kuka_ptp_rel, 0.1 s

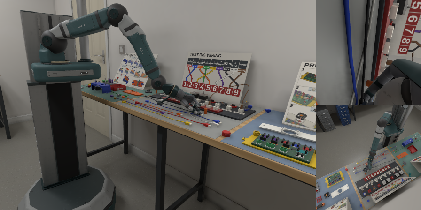R joints -48 63 89 -35 -67, 554 514 16, 82 8 -57, -10 100 0, 0, tips 13 38 125, 16 58 126, 6 44 71. Torso joints 641. Base. Camera 1161 -153 297, -78 56 -27, 57 82 3

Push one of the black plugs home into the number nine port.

PTP_REL {A1 0.04, A2 -1.56, A3 0.72, A4 0.88, A5 -0.01}
SET_thumb({thumb_x -0.4, thumb_y -3.5, thumb_z 0.6})
SET_index({index_x -0.6, index_y 3.2, index_z 1.6})
